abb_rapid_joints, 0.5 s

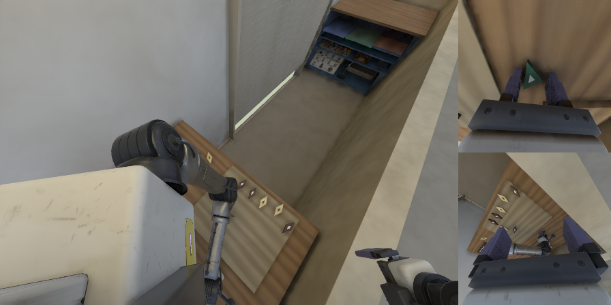R joints 84 29 -79 107 88 -99 78, 480 -80 1245, 0 0 -100, 0 -100 0, 94. L joints 22 3 -109 100 20 -90 -129, 73 -84 840, 0 0 -100, -86 -52 0, 44. Torso joints 538. Base. Camera 170 63 1668, 8 46 -88, 99 -16 0
T_ROB_R: MoveAbsJ [84.2,28.9,-79.3,107.4,87.5,-99.0,77.9], vmax, fine, tool0;
T_ROB_R: g_MoveTo 94.0;
T_ROB_L: MoveAbsJ [22.3,3.2,-108.6,99.9,20.3,-89.5,-129.2], vmax, fine, tool0;
T_ROB_L: g_MoveTo 43.7;
Set_torso [538.3];
Set_base [0.0,0.0,0.0];

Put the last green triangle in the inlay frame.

T_ROB_L: MoveAbsJ [22.3,3.3,-108.8,99.6,20.2,-89.1,-129.2], vmax, fine, tool0;
T_ROB_L: g_MoveTo 3.7;
Set_base [0.0,-0.3,0.0];
